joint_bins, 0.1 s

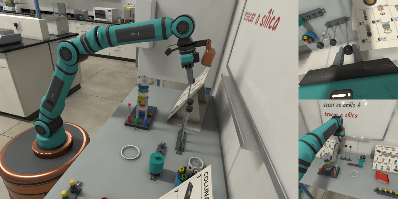R joints 6 23 54 1 86 0, 925 -85 300, 29 -2 -96, 9 100 1, 26. Camera 855 -831 588, -12 87 -49, 98 18 7

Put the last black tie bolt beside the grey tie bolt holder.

128 128 128 128 128 128 42
